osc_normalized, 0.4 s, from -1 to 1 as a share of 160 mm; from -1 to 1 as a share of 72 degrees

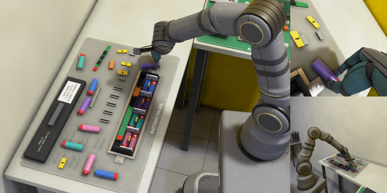R 388 -251 16, -2 16 -99, 13 -98 -16, 3, tips 13 28 104, 13 51 106, 6 36 59. Base. Camera 339 671 1049, 5 -60 -80, -99 -11 1

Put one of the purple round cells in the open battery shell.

[-0.002, -0.001, 0.041, 0.000, 0.000, 0.000, 1.00, 0.000, 0.000, 0.000, 0.000, 0.000, 0.000, 0.000, 0.001, -0.014, 0.000, 0.000, 0.000]
